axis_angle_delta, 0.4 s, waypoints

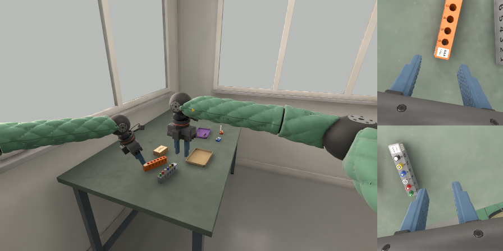R 775 163 158, 0 -1 -100, -35 -94 1, 34. L 813 377 73, 26 -22 -94, -65 -76 0, 52. Camera 156 23 541, 91 16 -38, 18 -98 0

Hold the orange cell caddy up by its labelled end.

right position: 0.3 0.4 -0.2; rotation: 0.69 -0.65 -0.33 0.4
left position: 0.0 -0.2 -0.6; rotation: 0.05 -0.81 0.59 0.2
